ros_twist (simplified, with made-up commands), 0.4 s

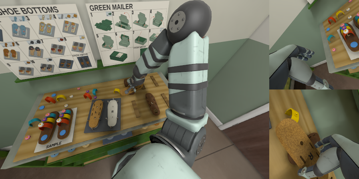R 456 -331 958, -2 -17 -98, 99 -17 1, 40, tips 13 2 105, 13 73 106, 6 38 53, -8 36 47. L 448 357 1106, 0 0 -100, -100 0 0, 81, tips 13 10 103, 18 -89 104, 3 -89 105, -11 -90 102. Base. Head -41 49. Camera 112 -52 1453, 49 -43 -76, -66 -75 0

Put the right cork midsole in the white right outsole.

right_twist: {linear: {x: 0.035, y: 0.187, z: 0.015}, angular: {x: 0.00, y: -0.01, z: 1.05}}
right_gripper: {position: 0.025}
right_thumb: {thumb_x: 0.000, thumb_y: 0.000, thumb_z: 0.000}
right_index: {index_x: 0.000, index_y: 0.000, index_z: 0.000}
right_middle: {middle_x: 0.000, middle_y: 0.000, middle_z: 0.000}
right_ring: {ring_x: 0.000, ring_y: 0.000, ring_z: 0.000}
left_twist: {linear: {x: 0.000, y: 0.000, z: 0.000}, angular: {x: 0.00, y: 0.00, z: 0.00}}
left_gripper: {position: 0.081}
left_thumb: {thumb_x: 0.000, thumb_y: 0.000, thumb_z: 0.000}
left_index: {index_x: 0.000, index_y: 0.000, index_z: 0.000}
left_middle: {middle_x: 0.000, middle_y: 0.000, middle_z: 0.000}
left_ring: {ring_x: 0.000, ring_y: 0.000, ring_z: 0.000}
cmd_vel: {linear: {x: 0.000, y: 0.000}, angular: {z: 0.000}}
head: {pan: 0.00, tilt: 0.00}
